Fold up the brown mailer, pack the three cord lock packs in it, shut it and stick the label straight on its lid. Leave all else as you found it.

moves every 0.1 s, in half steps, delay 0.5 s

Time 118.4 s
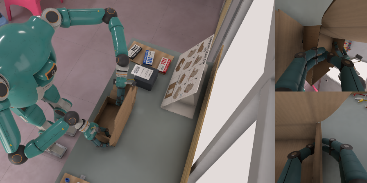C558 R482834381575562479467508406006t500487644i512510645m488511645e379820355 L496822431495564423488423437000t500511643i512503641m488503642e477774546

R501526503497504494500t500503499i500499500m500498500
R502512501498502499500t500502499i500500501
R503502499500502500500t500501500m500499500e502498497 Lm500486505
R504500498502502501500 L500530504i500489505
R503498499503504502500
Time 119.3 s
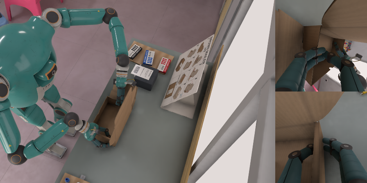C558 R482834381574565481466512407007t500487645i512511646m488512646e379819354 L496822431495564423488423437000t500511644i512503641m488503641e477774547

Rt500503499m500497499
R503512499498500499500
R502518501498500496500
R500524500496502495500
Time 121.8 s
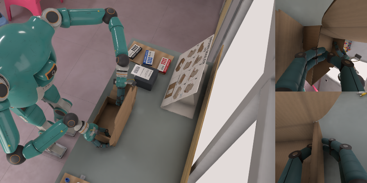C558 R482834380576562480466512407004t500488645i512508645m488509645e378820355 L496822431495564423488423437000t500511644i512503642m488503641e477774546

R501556510468512503500
R500560512470514504500i500486492m500489493
R502564513477518503500t500536481m500490494
R501568514
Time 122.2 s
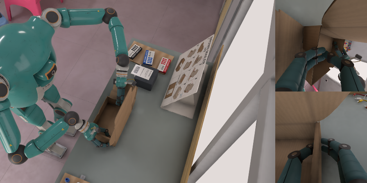C558 R482834379574562473468496405003t500484645i512505644m488504643e380820356 L496822431495564423487423437000t500511644i512503642m488503641e477774546

R501568514492520498500t500538480
R501570514m500493496 L500532504
hold
hold
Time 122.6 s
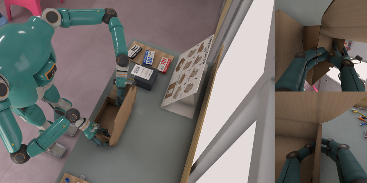C558 R482833378572559465472478407004t500479646i512503643m488498641e383819356 L496822431495564423487423437000t500511644i512503642m488503641e477774546

hold
R505504499500500500500
hold
Rt500535482i500484491m500490494 Li500489505
Rt500532483i500480490m500486492
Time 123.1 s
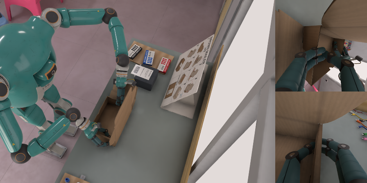C558 R482833378573558464473476407004t500478646i512502643m488497640e383819356 L496822431495564423487423437000t500511644i512503642m488503641e477774546

Ri500480489
hold
R504508498494506494500t500527487i500487494m500492496
R504514498497508494500t500522490i500491496m500496498
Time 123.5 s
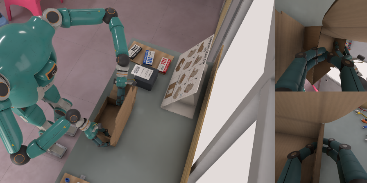C558 R482833379572562469477479405003t500484646i512507644m488502642e383818355 L496822431495564423488423437000t500511644i512504641m488504641e477774547

R504520498503512490500t500518493i500494498m500499500
R503526499508514486500t500516494i500496498m500500501
R503534499511516485500t500514495i500497499m500498499
R502542501511516485500i500499500m500502501
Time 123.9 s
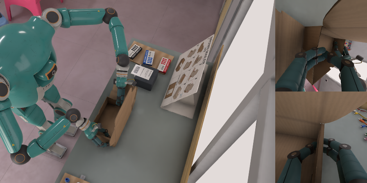C558 R482833379572561468476479405004t500483646i512506644m488501642e383818355 L496822431495564423488423437000t500511644i512504641m488504641e477774546

R502544501509516484500t500513495m500502501
R502546501507516483500t500512496m500502501
R502546501504516484500t500511496i500499500
R501546503502514488500i500501500
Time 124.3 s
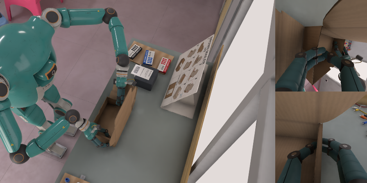C558 R482833379573561470470490405005t500483646i512506644m488503643e381820357 L496822431495564423487423437000t500511644i512503642m488504641e477774546

R502546504500512488500t500511496
R502544504m500501500
hold
R502546504t500511496
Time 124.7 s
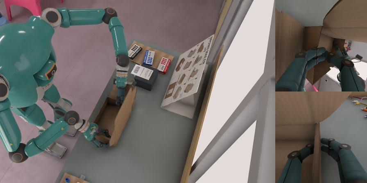C558 R482833379574561472465501406006t500483647i512506644m488506644e379823359 L496822431495564423487423437000t500511644i512504642m488504641e477774546

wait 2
R505504499500500500500
hold
Rt500508497m500499500
Ri500498500m500497500 L498530503
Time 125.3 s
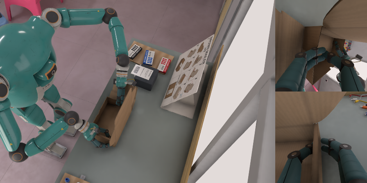C558 R482833378574561473463503407007t500483647i512507644m488507644e378823359 L496822431495564423487423437000t500511644i512503642m488504641e477774546

hold
R500510496497504494500i500499500m500498499
R498522499495506488500
R499532502496506486500
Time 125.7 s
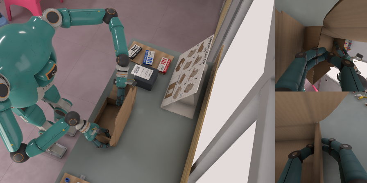C558 R482834379573564475465504406006t500485646i512508645m488508645e379823359 L496822431495564423488423437000t500512644i512504641m488504641e477774546

R498540503496504491500t500509497m500499500
R496542502m500499500
Rm500499500 L498532503
R497540501493506489500
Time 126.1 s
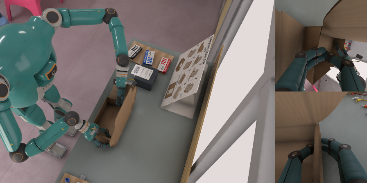C558 R482833379575560474464504407006t500484646i512507645m488507645e378824359 L496822431495564423488423437000t500511644i512504642m488504641e477774546

hold
hold
Rt500514494i500496498m500495498 L498530503
Rt500523488i500488494m500487494
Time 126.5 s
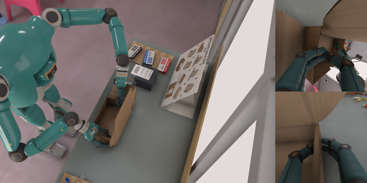C558 R482833379575561475465506407006t500485646i512508645m488508645e378823359 L496822431495564423488423437000t500512644i512504642m488504641e477774546

Rt500531481i500482490m500481489
R497542501490506490500m500481490
R497542501487506490500t500531482i500483491
R496542500486506492500
R496542500486506492500
R496544500486508492500
R496546500486508492500 L498530503
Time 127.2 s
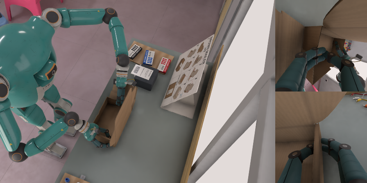C558 R483833379575561475465505407003t500486645i512506644m488507644e378824359 L496822431495564423488423437000t500512644i512504642m488504641e477774546

R496546500486508492500
R496548500
R496548500492510491500
hold
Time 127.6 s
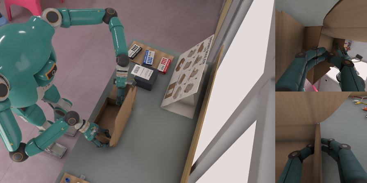C558 R482833379574561472466499406003t500485646i512505644m488505644e379823359 L496822431495564423488423437000t500512644i512504642m488504641e477774546

hold
R498538503498510492500t500532483i500486493m500487493 L499524502
R497526505500510491500t500526487i500490495m500491495 L499516502
R499514506500510491500t500521490i500493497m500494497 L502508501
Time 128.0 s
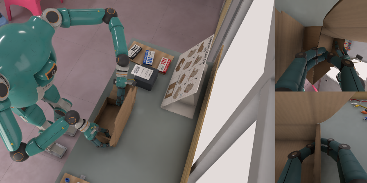C558 R482833378574560470467495406003t500484646i512505644m488503644e379823359 L496822431495564423488423437000t500511644i512504642m488504641e477774546

R499502506499508493500t500518493i500495498m500495498 L502500501
R500500504t500516494i500496498m500496498 L503496502
Rt500513495i500496498m500496498 L502494501t500496500i500496502m500494503
Rt500512495i500496498m500496498 L502498501t500492498i500502499m500501500
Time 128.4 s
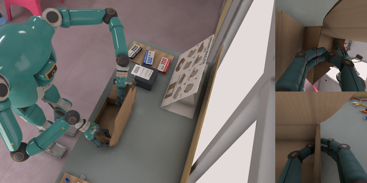C558 R482833379574562472466498406003t500485646i512505644m488505644e379824360 L496822431495564423488424437000t500511644i512503642m488503641e477774546

Rt500511496i500497499 Lt500491497i500505498m500504498
R500506500m500497499 Lt500493498m500504498
Rt500510496i500497499 Lt500498500i500502500m500501500
Lt500501502i500500501m500499502
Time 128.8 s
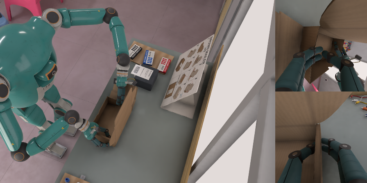C558 R482833379574561472465500406004t500485646i512507645m488507645e379825361 L496820431495564424488424436000t500510643i512495645m488493645e478773546

Lt500501501m500499501
Rt500509496i500497499 L497508501
hold
Rm500497499 L497508501t500499500
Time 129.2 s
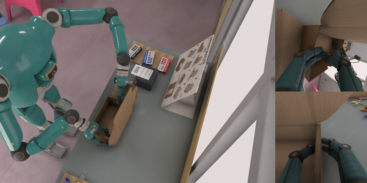C558 R482832379575560471464500407005t500485646i512508645m488507645e379825361 L496820431494564424488424437000t500505644i512496646m488495646e477773547

Lm500499500
Lm500499500
Lm500500501
R500510500497504498500 Li500502500
R500518500 Lt500498499i500502499
R500526500493504501500t500510496 Lt500498500m500499500
R499534497490506501500 Li500502499m500499500
R499538497488506498500t500511496i500498499m500498499
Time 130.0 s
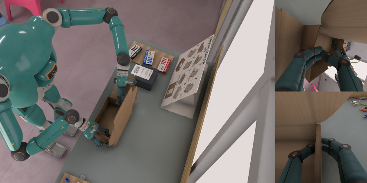C558 R482832379575560471464500407005t500485646i512508645m488507645e379825361 L496820431495564423488424437000t500506644i512496646m488496645e477773547

R498542496486508497500
R498544496486510497500 Lt500498499m500499500
R499544495485510494500
R499542495 Lm500499500
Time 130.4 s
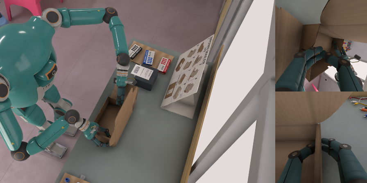C558 R482833379574561470464498407005t500485646i512507645m488507645e380824361 L496820431494564424488424437000t500506645i512496646m488497646e477773546

R499540495
R499538495
hold
hold
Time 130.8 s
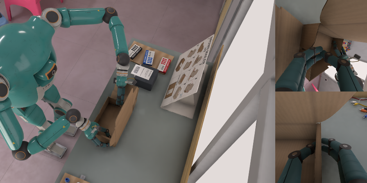C558 R482833379572562468464494407005t500484646i512507645m488506645e381824362 L496820431494564424488423437000t500506645i512496646m488497645e477773546

hold
R499538495489510491500t500519491i500492497m500493497
Rt500529484i500485493m500486493
R499536495486510492500t500533481i500482491m500483491
R499536495482510495500t500533481
